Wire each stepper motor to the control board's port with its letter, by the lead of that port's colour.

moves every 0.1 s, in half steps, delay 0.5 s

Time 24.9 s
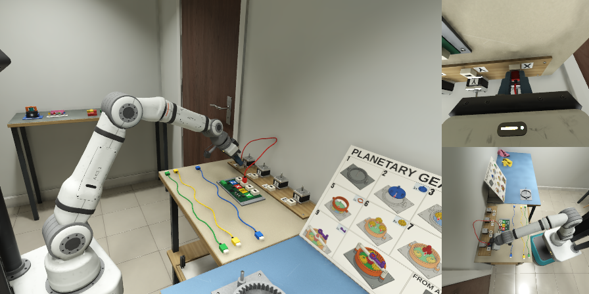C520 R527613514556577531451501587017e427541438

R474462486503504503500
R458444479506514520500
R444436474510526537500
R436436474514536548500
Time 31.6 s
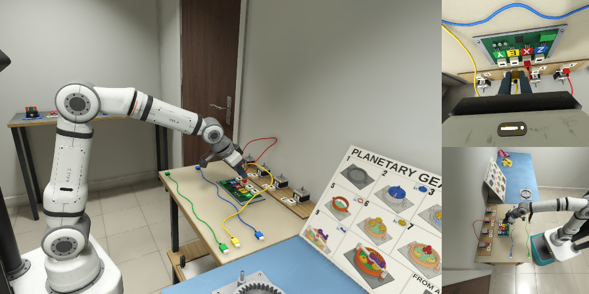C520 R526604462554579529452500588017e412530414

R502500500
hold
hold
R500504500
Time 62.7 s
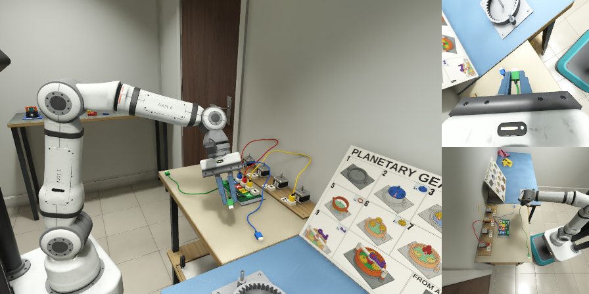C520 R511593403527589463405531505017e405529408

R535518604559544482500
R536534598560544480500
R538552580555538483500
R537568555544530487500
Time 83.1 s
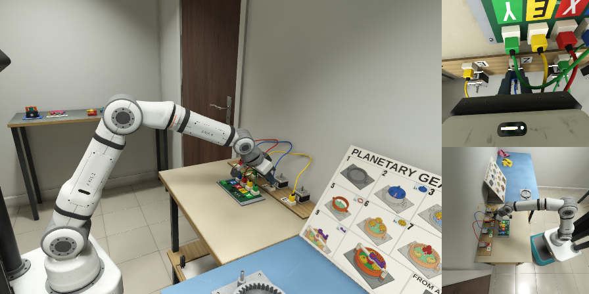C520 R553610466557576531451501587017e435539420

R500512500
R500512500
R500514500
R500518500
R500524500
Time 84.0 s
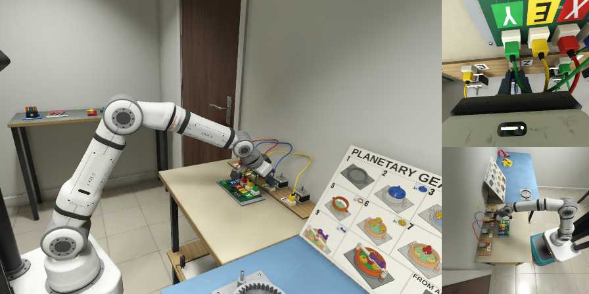C520 R553611465557576531452501587017e436540420

hold
hold
R500516500
R500506500
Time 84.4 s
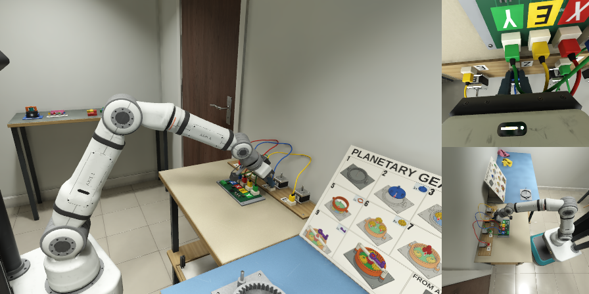C520 R553612465559574532452501588017e435539420

R500500500
R500496500
hold
hold
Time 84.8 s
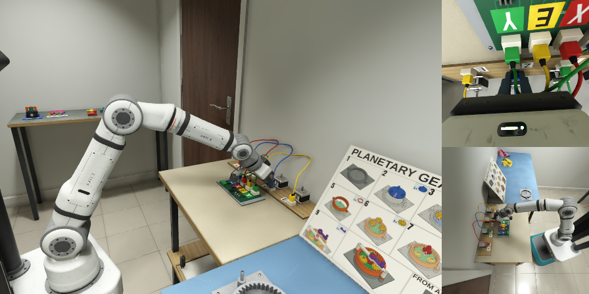C520 R553613465559575532452501588017e436540420

R500496500500500500511
hold
hold
hold
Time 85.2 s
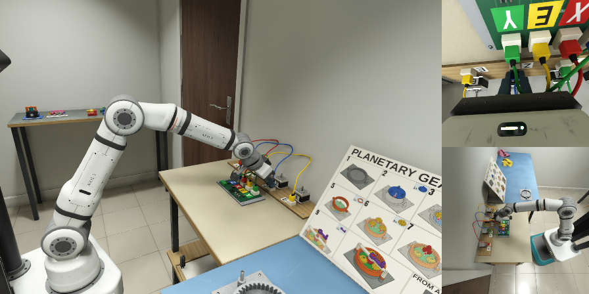C520 R553613466557577531451501587017e436540421

hold
hold
R498496500
R491486496
R480470489
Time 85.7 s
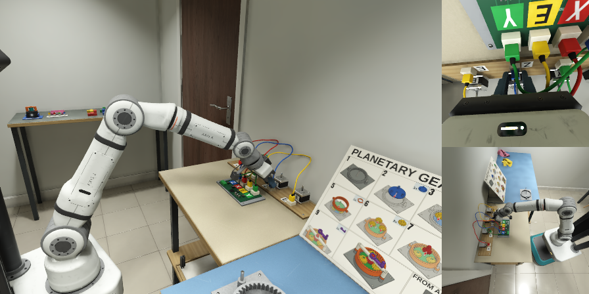C520 R553613466557577531452501587028e436540421

R462452477497500503500
R445438470496500507500
R430436462494500511500
R425438461493500515500
R424438465493500515500
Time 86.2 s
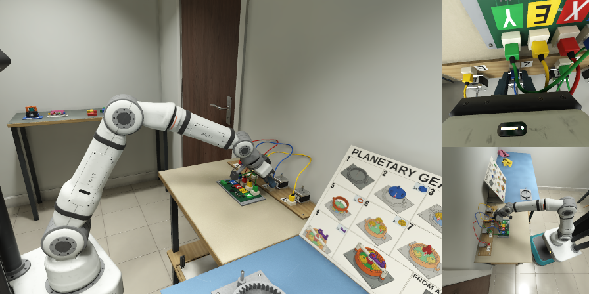C520 R552611465557577531451501587028e435539420

R426438472493500515500
R434440484491500514500
R447446497494500511500
R465460503496500507500
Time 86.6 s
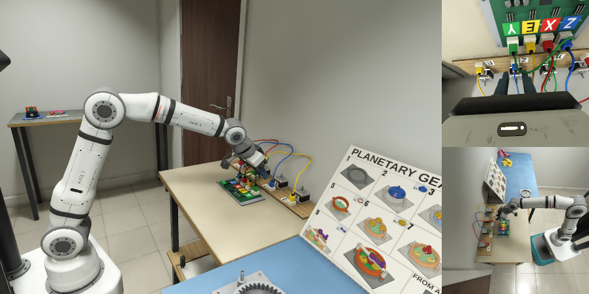C520 R541600459553580529451501587028e424534416

R481476504497500505500
hold
R498498502
hold
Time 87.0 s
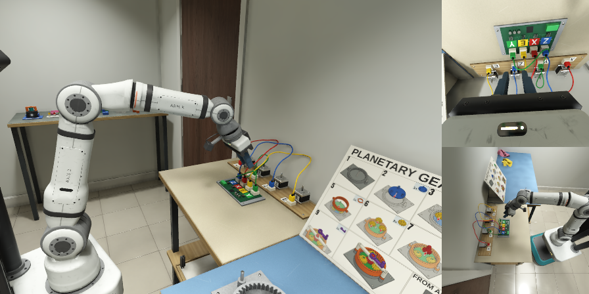C520 R526587453545586524452501588028e412530412

hold
hold
hold
hold
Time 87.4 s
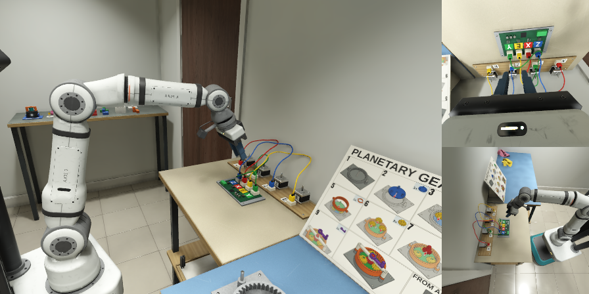C520 R521581454542588522452501588028e409530412

hold
hold
hold
hold
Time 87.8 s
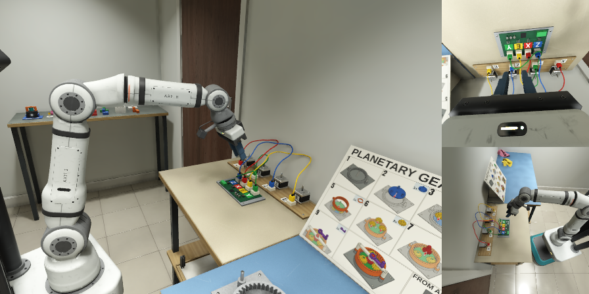C520 R521581454541588522452501588028e409530412

hold
hold
hold
hold
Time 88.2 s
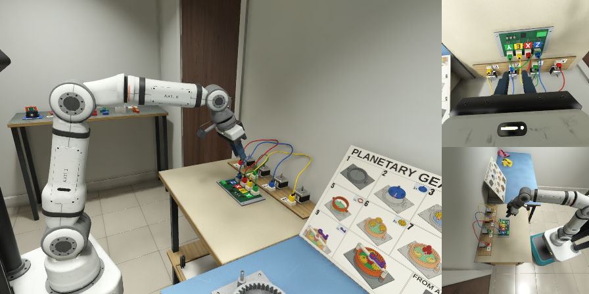C520 R521581454541588522452501588028e409530412

hold
hold
hold
hold
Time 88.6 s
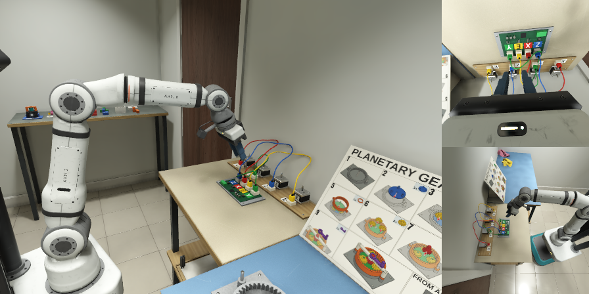C520 R521581454541588522452501588028e409530412

done
